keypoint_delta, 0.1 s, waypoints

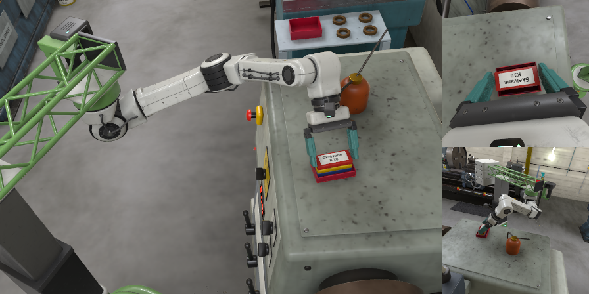R 182 891 708, 10 77 -63, -99 0 -15, 94. Camera 943, -9 75 65, 99 11 0

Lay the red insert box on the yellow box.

R500500501500499498500500500
